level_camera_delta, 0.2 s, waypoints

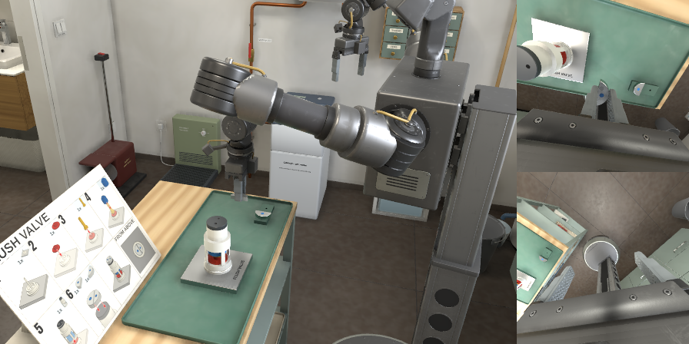R 303 456 1536, 0 100 0, 80 0 61, 110. L -37 671 1120, 0 100 0, 27 0 96, 19. Camera 838, 1 47 88, 100 -2 0

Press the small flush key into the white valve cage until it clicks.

R500500500500500500500 L461463416500501500482
